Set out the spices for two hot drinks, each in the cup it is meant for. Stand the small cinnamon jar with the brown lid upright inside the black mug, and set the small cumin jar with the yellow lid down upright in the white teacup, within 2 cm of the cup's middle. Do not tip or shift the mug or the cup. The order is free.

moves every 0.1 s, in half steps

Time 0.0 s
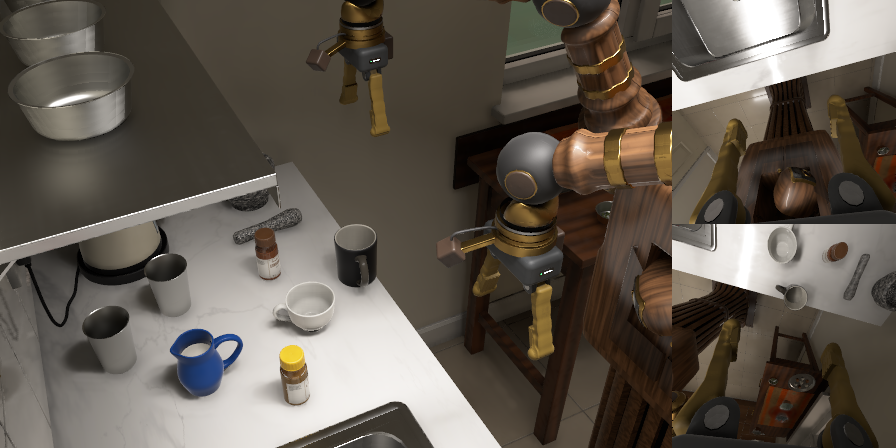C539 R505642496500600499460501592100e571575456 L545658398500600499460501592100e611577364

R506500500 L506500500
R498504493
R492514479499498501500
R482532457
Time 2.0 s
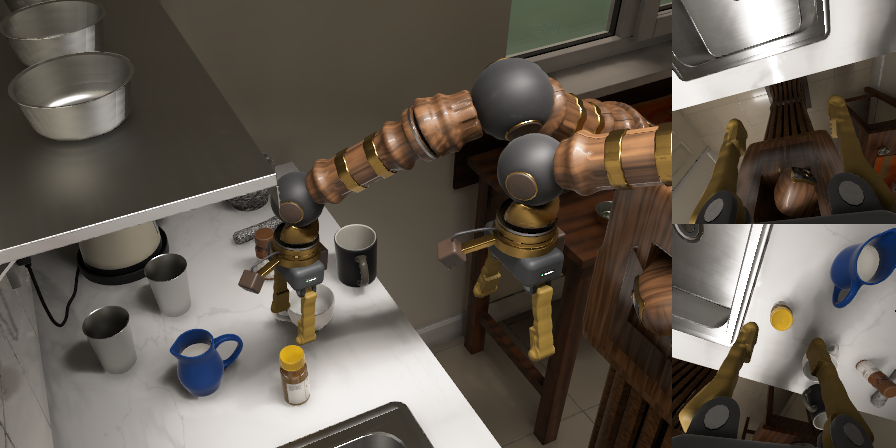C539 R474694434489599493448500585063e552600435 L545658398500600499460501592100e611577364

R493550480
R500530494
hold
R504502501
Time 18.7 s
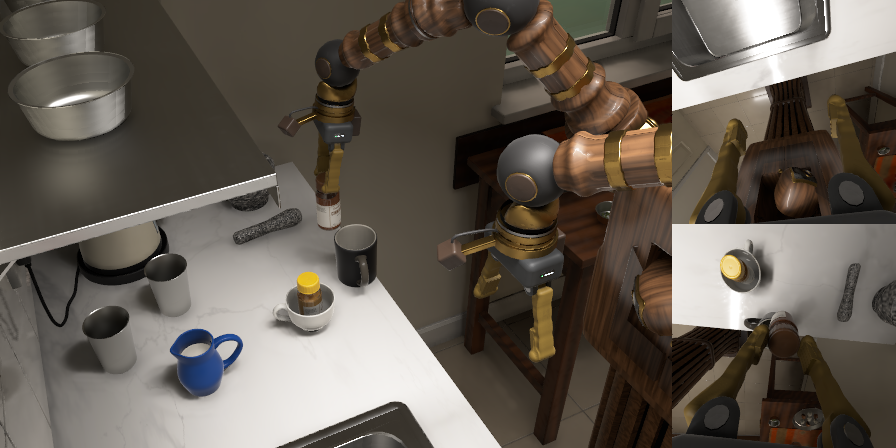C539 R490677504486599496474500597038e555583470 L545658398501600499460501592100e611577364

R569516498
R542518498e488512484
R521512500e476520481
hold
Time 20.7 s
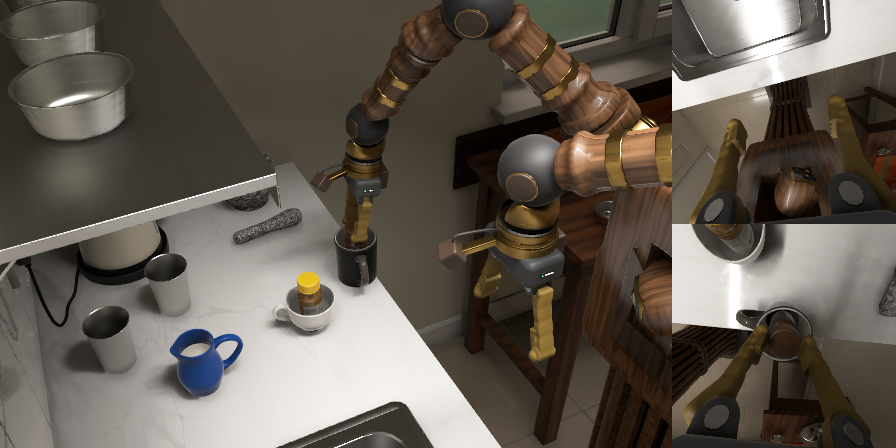C539 R499705503487599496474500596038e548590481 L545658398500600499460501592100e611577364

R503512503e471530479
Re475524474
hold
hold
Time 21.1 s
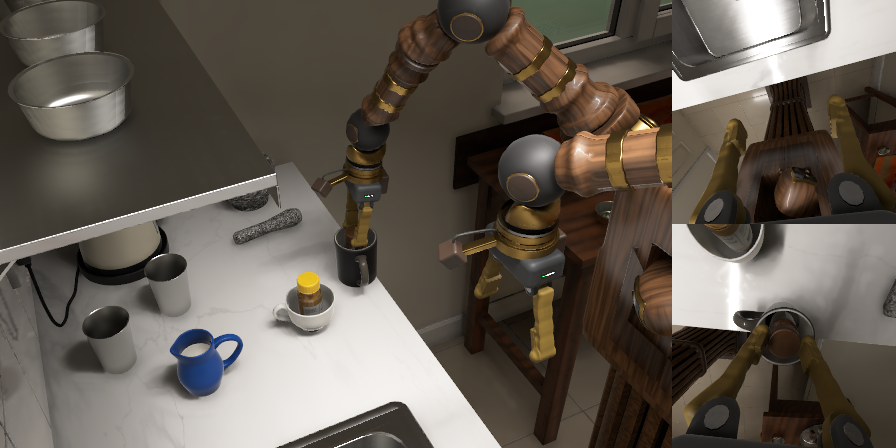C539 R499707503487599496474500596038e547591481 L545658398500600499460501592100e611577364

hold
R503500503501500501510
hold
hold
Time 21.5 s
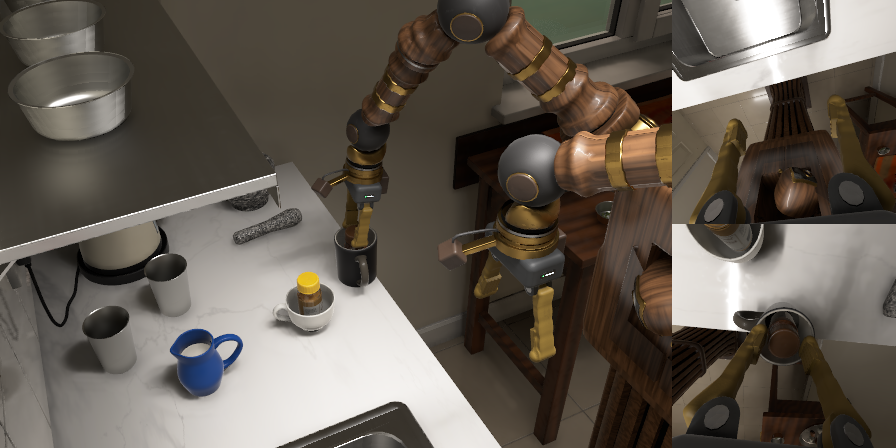C539 R499707503487599497474500596048e547591481 L545658398500600499460501592100e611577364

hold
R506494503
R506480503
R504460501500500500515
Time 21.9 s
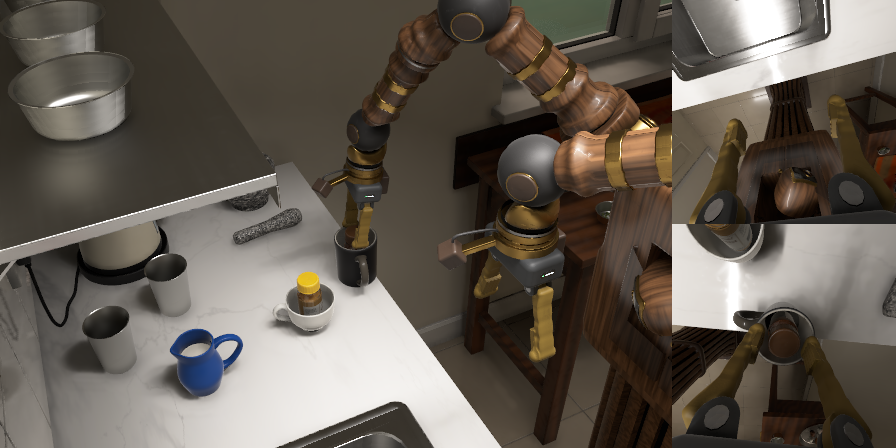C539 R499706503487599497474500596048e547590481 L545658398500600499460501592100e611577364

R507430501
R515406498500500500540
R535394494500500500530e541464437
R553398489500500500527e549462437
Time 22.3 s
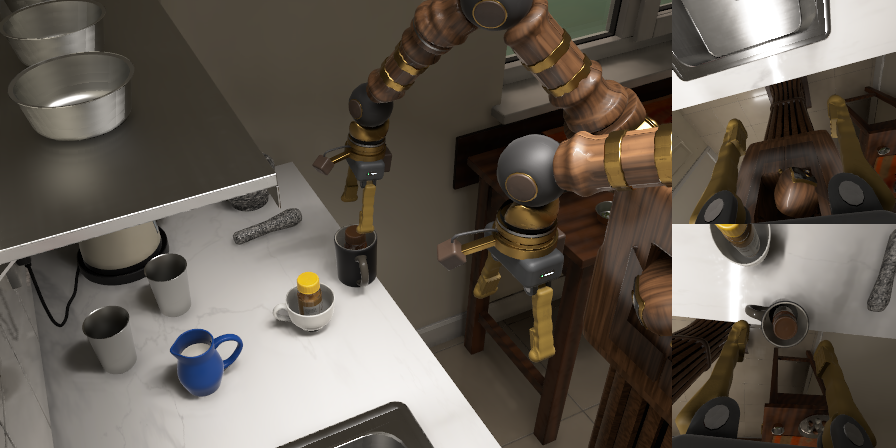C539 R501693503487599497473500596092e555583475 L545658398500600499460501592100e611577364

R563414487e550468442
R563434487e543476450
R552456490e526488459
R541472494e510498468
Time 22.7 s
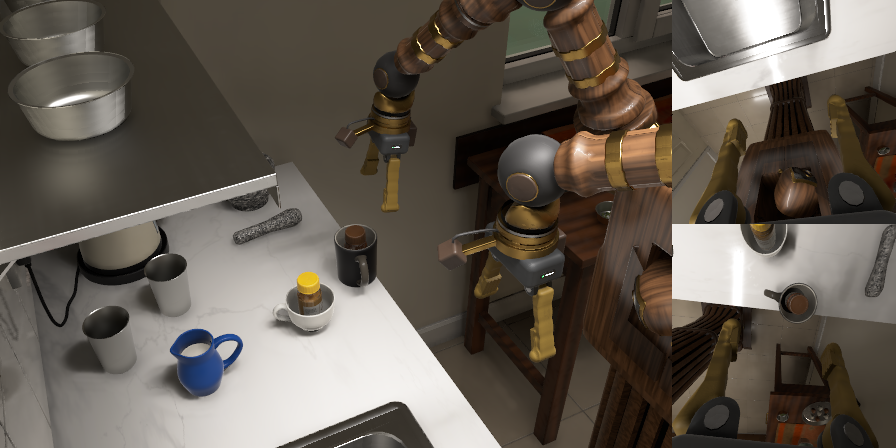C539 R511680500486599497474500596100e568575468 L545658398500600499460501592100e611577364

R524484497e492508476
Re479512481
hold
hold
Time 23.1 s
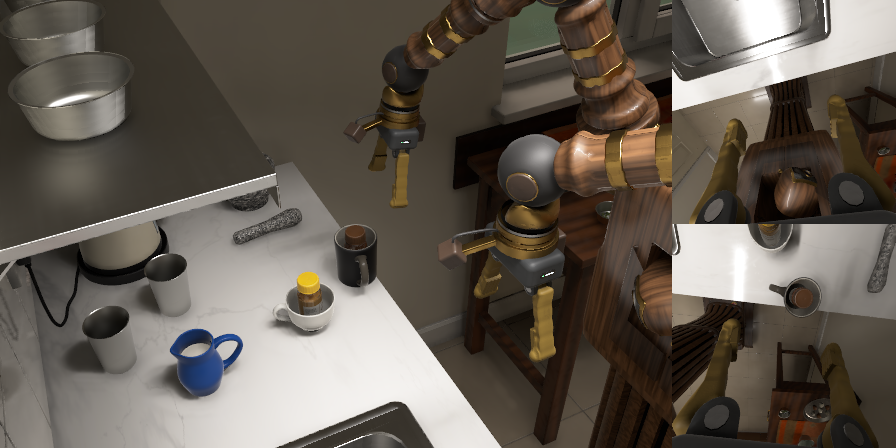C539 R514678499487599497474500596100e570574467 L545658398500600499460501592100e611577364

hold
hold
hold
hold
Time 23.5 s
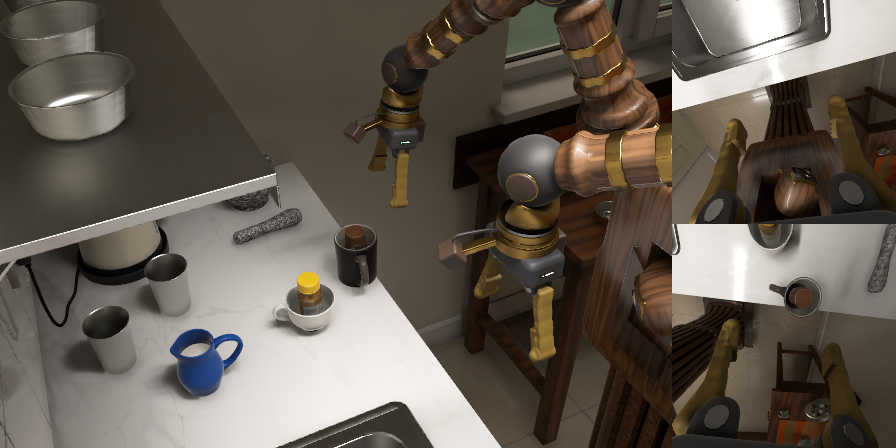C539 R514678499487599496474500596100e570574467 L545658398500600499460501592100e611577364

hold
hold
hold
hold
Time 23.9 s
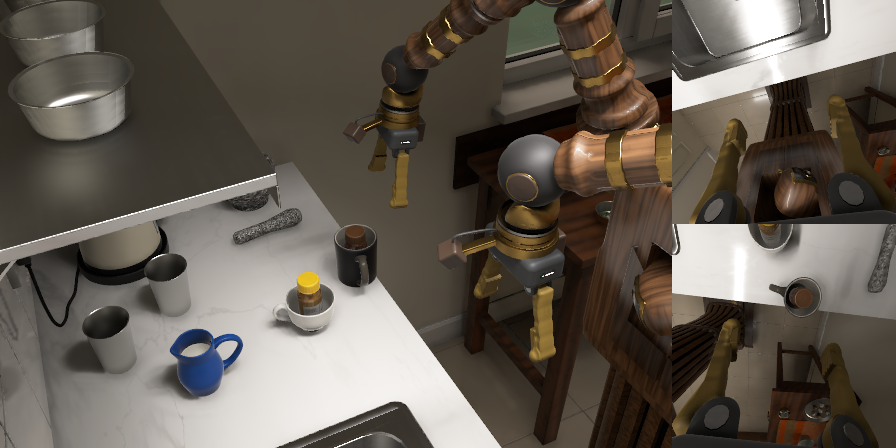C539 R514678499487599496474500596100e570574467 L545658398500600499460501592100e611577364

hold
hold
hold
hold
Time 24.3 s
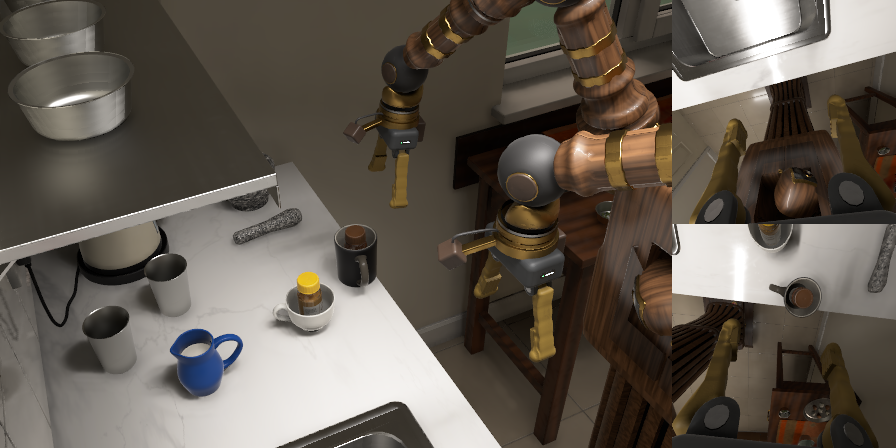C539 R514678499487599496474500596100e570574467 L545658398500600499460501592100e611577364

hold
hold
hold
hold
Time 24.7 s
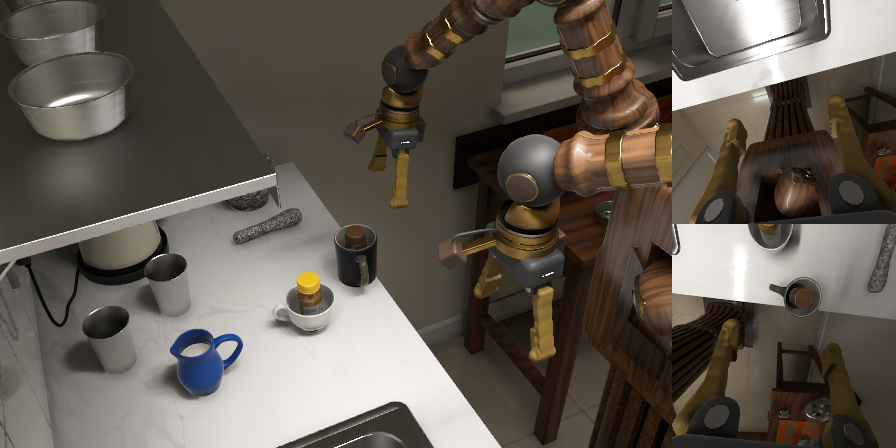C539 R514678499487599496474500596100e570574467 L545658398500600499460501592100e611577364

hold
hold
hold
hold
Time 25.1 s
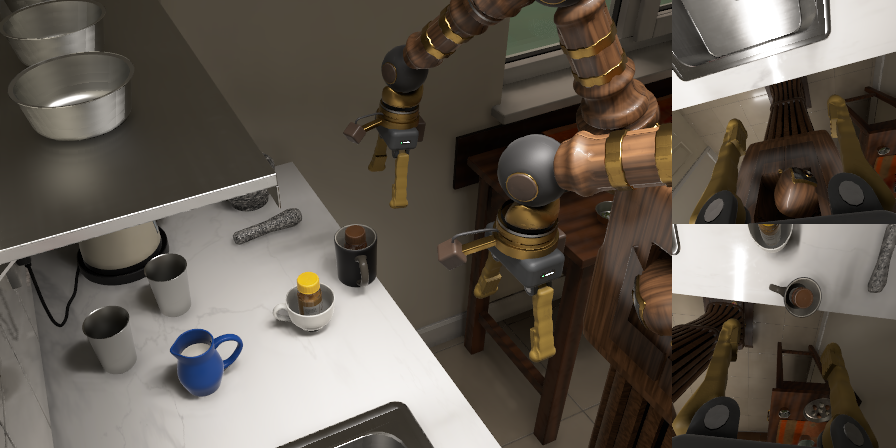C539 R514678499487599496474500596100e570574467 L545658398500600499460501592100e611577364

done
